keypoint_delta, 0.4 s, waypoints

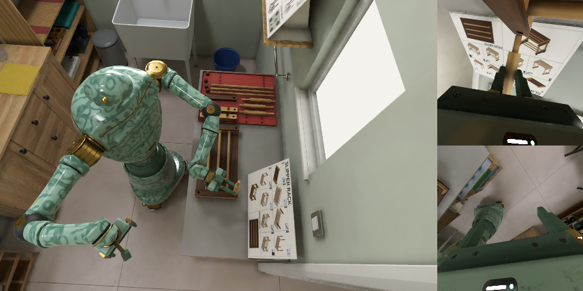R -320 987 77, 0 100 0, -51 0 -86, 110. L 117 1168 317, 88 22 -42, 43 0 90, 22. Base. Camera 1297, 3 90 43, 100 -3 0

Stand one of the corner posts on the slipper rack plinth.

R500500500 L500514500490500480510500520 B500500500
